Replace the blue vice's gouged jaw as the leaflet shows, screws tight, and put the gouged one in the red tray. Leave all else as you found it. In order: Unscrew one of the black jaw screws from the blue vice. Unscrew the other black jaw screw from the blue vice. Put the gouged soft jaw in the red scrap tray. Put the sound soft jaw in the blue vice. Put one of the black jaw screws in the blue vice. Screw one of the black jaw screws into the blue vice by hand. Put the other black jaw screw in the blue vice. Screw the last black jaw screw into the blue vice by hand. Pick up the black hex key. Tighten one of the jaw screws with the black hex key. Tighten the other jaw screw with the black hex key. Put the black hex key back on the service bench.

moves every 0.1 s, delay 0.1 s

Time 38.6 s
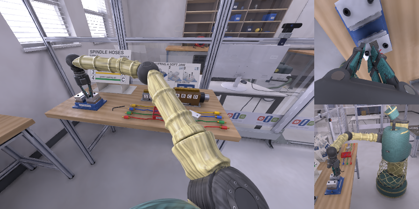C534 R376591420500600500586500551018e490539383 E458534

R500499499500551500500
R500500500500551500500
R500500500500550500500
R500499499500550500500
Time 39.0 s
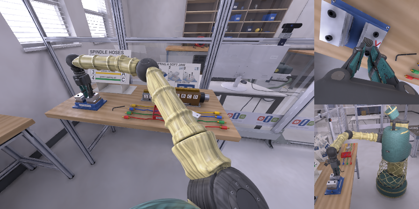C534 R376591420500600500597499476018e489536381 E458534

R500500499501551500500
R500500500501550500500
R500499500500550501500
R500499500500550501500e499489495
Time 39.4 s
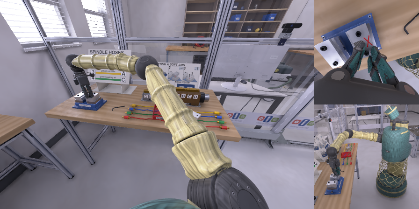C534 R376591420500600500552500415018e489533380 E458534

R500500500500550500500
R500499499500550500500
R500499499500551500500
R500500500500550500500
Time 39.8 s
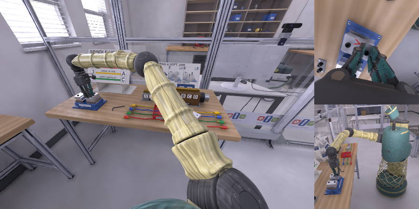C534 R376591420500600500478500403018e488528378 E458534

R500500500500551500500
R500499500500552500500
R500499500501553500500
R500500499501553500500
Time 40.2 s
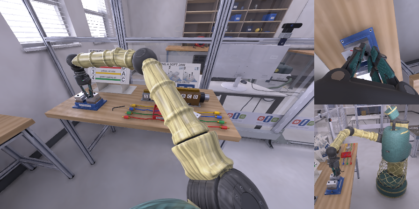C534 R376591420500600499415499448018e487524375 E458534

R500499499500552500500e495487491
R500499500500552500500
R500499500500553500500
R500500499500553500500
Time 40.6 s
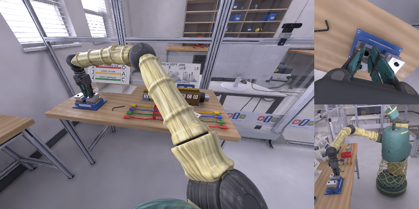C534 R376591420500600500403500526018e485519371 E458534

R500500500500552500500
R500499500500552500500
R500499500500552500500
R500500500501549500500
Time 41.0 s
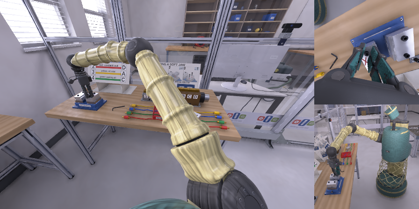C534 R376591420499600500453500588018e482515367 E458534

R500500500501539500482e492489488
R500499499500507500500
R500499499500472500500
R500499500500454500500
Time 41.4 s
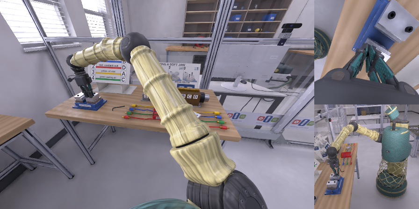C534 R376592420500600500481500598007e481513366 E458534

R499499499500449500500
R500499499500447500500
R500499499499447500500
R500499499499447500500
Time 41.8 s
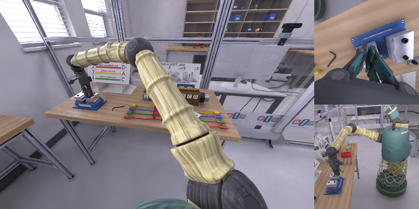C534 R376592420500600500417500556006e484518371 E458534

R500499499500448500500
R500499499500448500500
R499499499499447500500e503509506
R499499499499447500500
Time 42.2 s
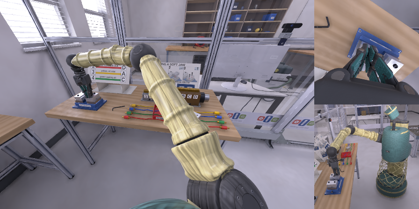C534 R376592420500600500402500479006e486523374 E458534

R500499499500448500500
R500499499499448500500
R500499499499449500500
R499499499500449500500
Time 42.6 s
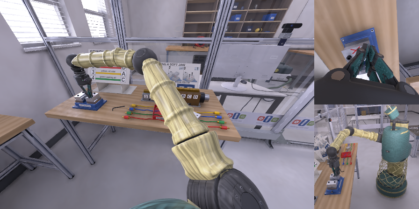C534 R376592420500600500448500415006e488528377 E458534

R499499499500450500500
R499499499499450500500
R500499499499449500500
R500499499499450500500
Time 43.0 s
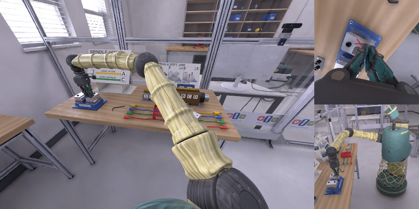C534 R376592420500600500523500403006e489532380 E458534

R500499499499450500500
R499499499500449500500
R499499499500450500500
R499499499499450500500
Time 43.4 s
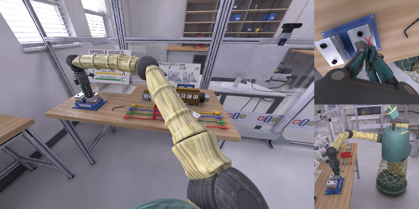C534 R376592420500600501585500447006e489536381 E458534

R499499499499450500500
R499499499500449500500
R499499499500450500500
R499499499499451500500
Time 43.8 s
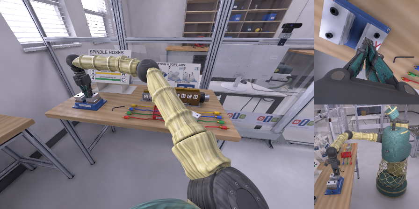C534 R376591420500600501598500521006e490539383 E458534

R499499499500453500500
R499499499500461500500
R499499499500479500500
hold
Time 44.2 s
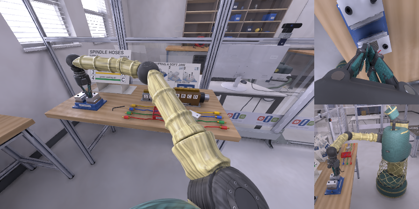C534 R376591420500600501567499575006e490541384 E458534

R499499499500499500500
hold
hold
R499499499500519500512
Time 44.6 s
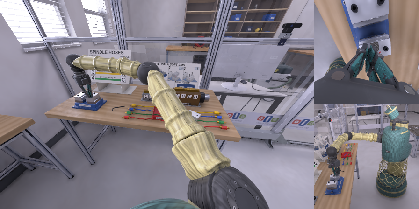C534 R376591420500600501564499577006e490541384 E458534

R499499499500538500500
R500499499500547500500e500490496
R501500500500549500500
R500500500500550500500
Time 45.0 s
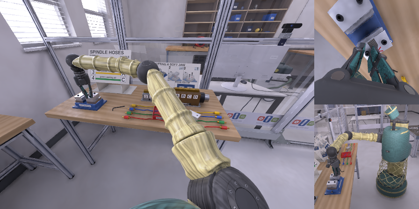C534 R376591420500600500595499530018e490538382 E458534

R499500500500551500500
R500500500500551500500
R501499499501550500500
R501500499501550500500
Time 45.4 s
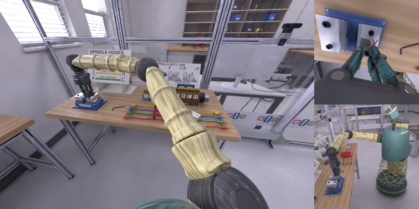C534 R376591420501600500589499454018e489535381 E458534

R500500500500551501500
R500499500500551501500
R500499500500550500500e497489494
R500499500500550500500
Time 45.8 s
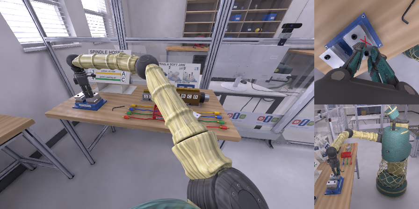C534 R376591420500600500531500405018e488531379 E458534

R499499499500550500500
R500500499500550500500
R500500500500550500500
R500499500500552500500
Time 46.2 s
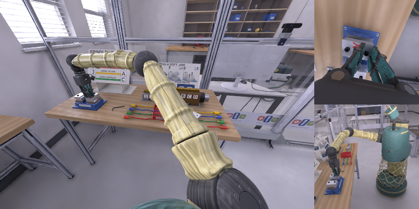C534 R376592420500600499456500410018e488527377 E458534

R500499500500552500500
R500500500501552500500
R500500499501553500500e495487491
R500499499500552500500
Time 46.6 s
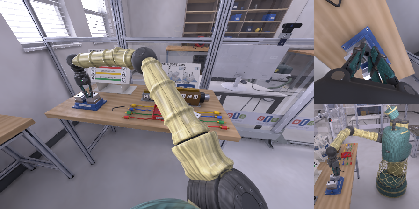C534 R376592420500600500405500470018e486522374 E458534

R500499500500552500500
R500499500500553500500
R500499499500553500500
R500500499500553500500
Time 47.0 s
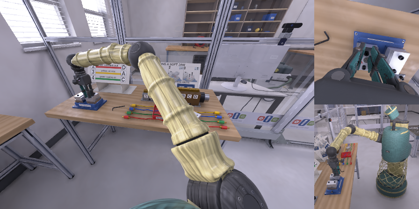C534 R376591420500600500413500549018e484518370 E458534

R500500500500553500500e492487488
R500500500500551500500
R500499500501547500500
R500499500500533500482
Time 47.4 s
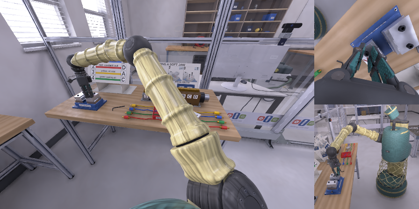C534 R376592420499600500474500596018e481513365 E458534

R500499500500499500500
R500500500500468499500
R500500500500453500500
R500500500500448500500
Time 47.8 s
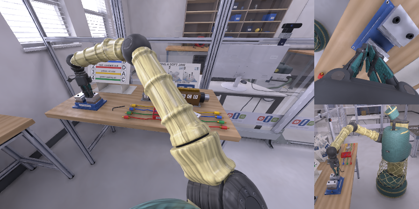C534 R376591420500600500461500592007e482515367 E458534

R500500500500447500500
R500500500500448500500
R500500500500448500500
R500500500499447500500e504509507
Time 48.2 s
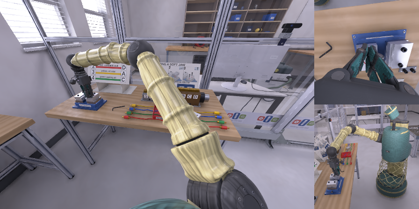C534 R376591420500600500406500535007e485520372 E458534

R500500500499448500500
R500500499500448500500
R500500499500447500500
R500500499499448500500
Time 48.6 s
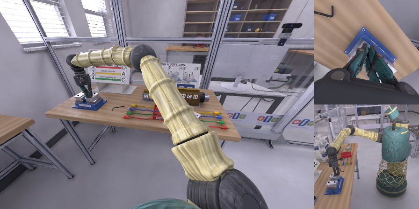C534 R376591420500600500410500456007e487524375 E458534

R500500499499448500500
R500500499499448500500
R500500499499449500500
R500500499500450500500
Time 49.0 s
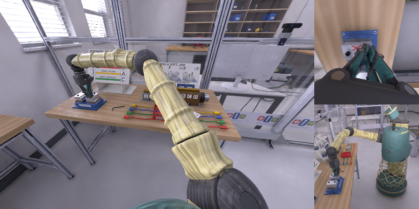C534 R376591420500600500470500405007e488529378 E458534

R500500499500450500500
R500500499499449499500
R500500499499450499500
R500500499500450500500
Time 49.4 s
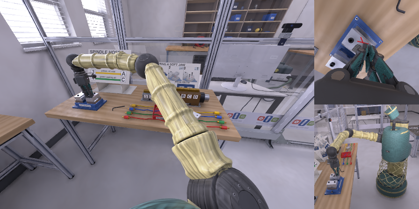C534 R376591420500600500545500411007e489533380 E458534

R500500499500450500500
R500500499499450500500
R500500499499449500500
R500500500500449500500
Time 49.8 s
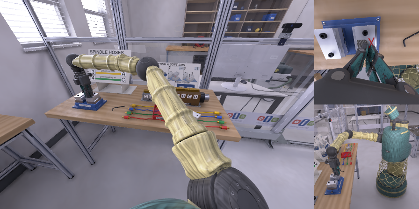C534 R376591420500600500595500468007e490537382 E458534

R499500499500450500500
R499500499500450500500
R499500499500452500500
R500500499500454500500
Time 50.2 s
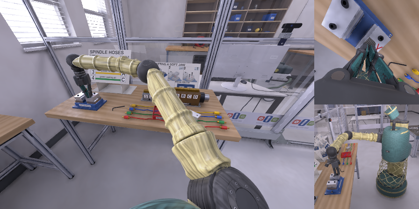C534 R376591420500600500590500543007e490540383 E458534

R500500499500464500500
R500500500500483500500
R500500500500496500500
hold
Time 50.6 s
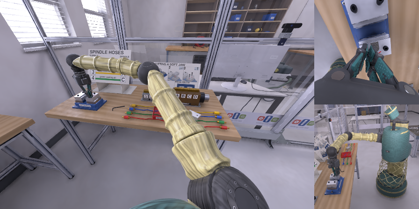C534 R376591420500600500565500576007e490541384 E458534

hold
R499500499500500500511
hold
hold
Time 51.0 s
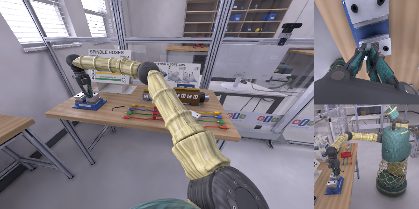C534 R376591420500600500565500576018e490541384 E458534

R500499500
R500498500500503500500
R500496500500510500500
R500493500500521500500
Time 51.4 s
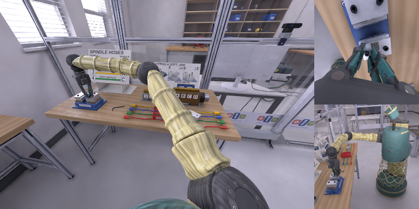C534 R376591420500600500570500571018e490541384 E458534

R500491500500534500503
R500492501500543500500
R501495502500548500500
R501497504500551500500
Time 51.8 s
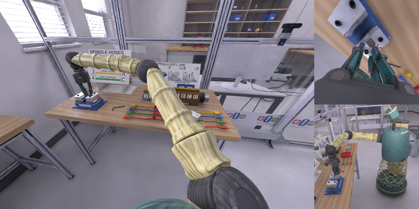C534 R376588421500600500599500517021e489538382 E458534

R501498505500551500500
R500498505500551500500
R501499504500551500500
R501500504500551500500
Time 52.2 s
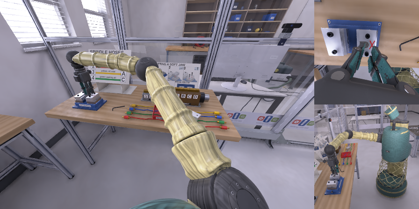C534 R376587423500600500581500442021e488535381 E458534

R501499505500551500500
R500499505500551500500
R500499505501550500500
R500499504501550500500
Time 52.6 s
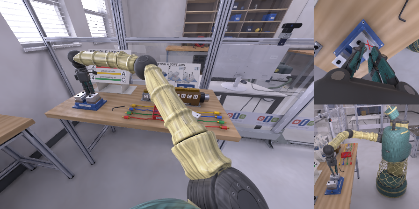C534 R376587426500600500517500401021e487533379 E458534

R501499504500551500500
R501499505500551500500
R501499505500551500500
R501499504500551500500
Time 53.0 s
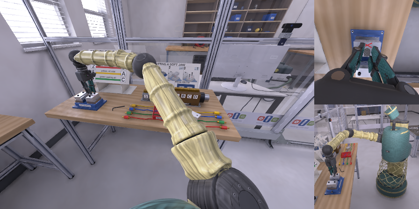C534 R377587428500600499442500419021e486530378 E458534

R501499504500551500500
R501500505500551500500
R500500505501551500500
R500499505501551500500
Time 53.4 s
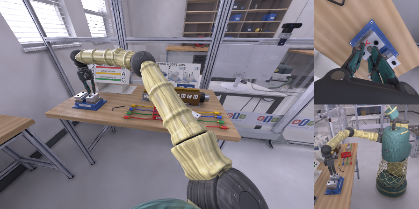C534 R377587430500600500401500484021e484528376 E458534

R501498504500550500500
R501499505500551500500e494492493
R500500504500551500500
R500501503500551500500
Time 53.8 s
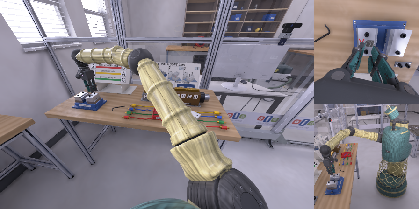C534 R377587432500600500419500559021e482525373 E458534

R501504503500550500500
R501507502500550500500
R500509500500548499500
R499508499501540499500
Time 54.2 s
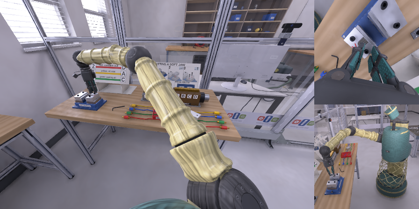C534 R378590433500600500482500598021e480523371 E458534

R500506499501528500500
R501503500500516500500
R501500501500507500500
R499500500
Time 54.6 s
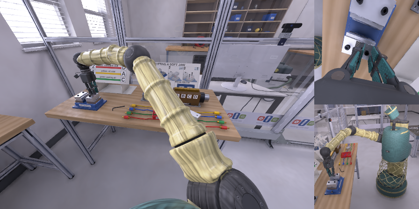C534 R378591433500600500511500599021e480523370 E458534

hold
hold
R500500500500481500479
R500500499500462500500
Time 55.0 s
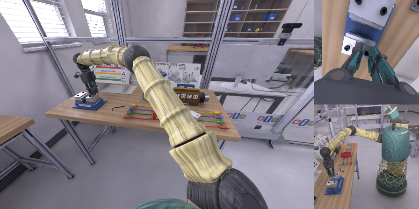C534 R377591433500600500499500600021e480523371 E458534

R500500499500453500500
R500500500499449500500
R499499499499448500500
R498499499500447501500
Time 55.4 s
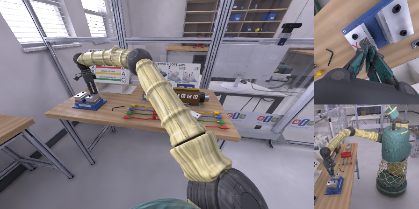C534 R378591433500600500431500572007e482527374 E458534

R498499499500447501500e502506504
R498499499500449500500
R497499499500449500500
R497499499500449501500
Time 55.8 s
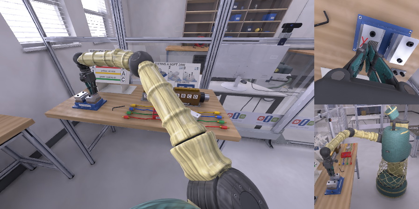C534 R378591433501600500400501501006e483530376 E458534

R498499499499450501500
R498499499499450501500
R498499498500450501500
R497499498500450501500
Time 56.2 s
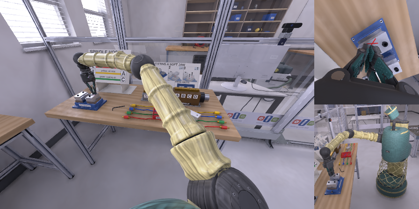C534 R378591433500600500428500431004e485533378 E458534

R497499498500449500500
R498499499499449500500
R498499499499450500500
R498499499500450501500
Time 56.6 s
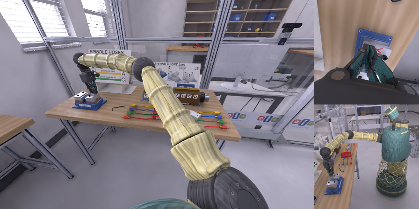C534 R378591433501600500497500400004e485536380 E458534

R498499499500449501500
R498499499499449500500
R498499499499450500500
R498499499500449501500
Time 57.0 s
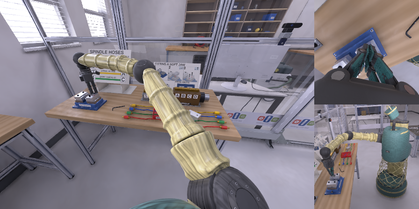C534 R378591433501600500568499427004e485539381 E458534

R498499499500449501500
R498499499499450500500
R498499499499450500500
R498499499500449501500
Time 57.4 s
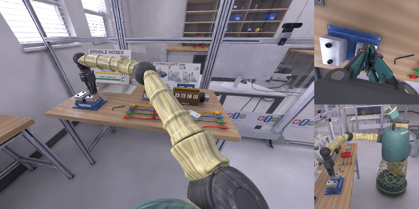C534 R378591433501600500600499495004e486542382 E458534

R498499499500450501500
R498499499500452500500
R498499499500457500500
R498499499500473500500
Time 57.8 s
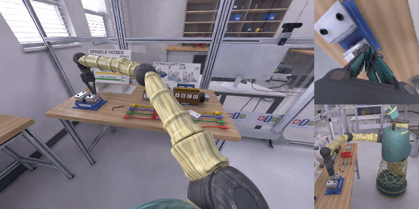C534 R378591433500600501578499563004e486543383 E458534

hold
hold
hold
R499499499500518501512
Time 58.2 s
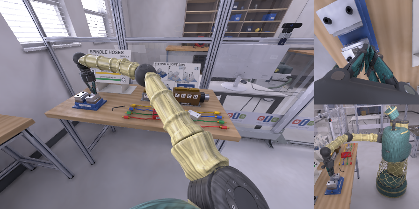C534 R378591433500600501573499569004e486544383 E458534

R499499499500537501500
R500499500500546500500e499491497
R500500500500550500500
R500499499500551500500
